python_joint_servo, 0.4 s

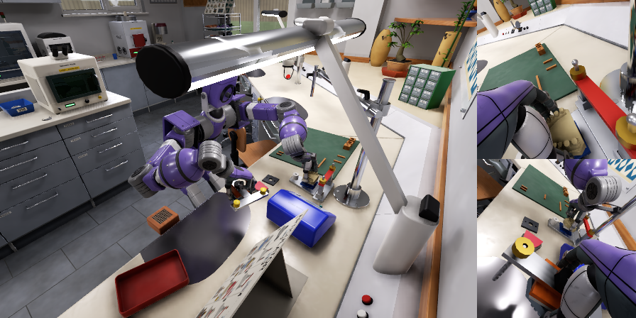R joints 110 67 -47 99 110 -90 -37, 486 -276 133, 4 -3 -100, 32 95 -1, 59, tips 15 10 124, 24 83 126, 6 87 126, -10 43 56. L joints 136 8 -100 71 77 -114 152, 606 70 59, 20 0 -98, 2 -100 0, 54, tips 16 -14 124, 24 -86 125, 6 -80 125, -11 -43 55. Torso joints 311. Base. Camera 889 -763 690, -54 64 -54, 78 63 -2
right.servo_j([1.918, 1.176, -0.826, 1.734, 1.926, -1.567, -0.643])
right.gripper.move(0.059)
right.move_thumb(0.015, 0.010, 0.124)
right.move_index(0.024, 0.083, 0.126)
right.move_middle(0.006, 0.087, 0.126)
right.move_ring(-0.010, 0.043, 0.056)
left.servo_j([2.371, 0.134, -1.745, 1.242, 1.339, -1.986, 2.654])
left.gripper.move(0.054)
left.move_thumb(0.016, -0.014, 0.124)
left.move_index(0.024, -0.086, 0.125)
left.move_middle(0.006, -0.080, 0.125)
left.move_ring(-0.011, -0.043, 0.055)
torso.move(0.311)
base.move(0.000, 0.000, 0.000)

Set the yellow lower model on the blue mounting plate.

right.servo_j([1.921, 1.175, -0.826, 1.732, 1.927, -1.571, -0.641])
right.gripper.move(0.044)
right.move_thumb(0.018, 0.047, 0.115)
right.move_index(0.020, 0.062, 0.123)
right.move_middle(0.007, 0.067, 0.123)
left.servo_j([2.368, 0.135, -1.746, 1.249, 1.335, -1.986, 2.659])
left.gripper.move(0.039)
left.move_thumb(0.019, -0.043, 0.118)
left.move_index(0.022, -0.071, 0.124)
left.move_middle(0.006, -0.065, 0.121)
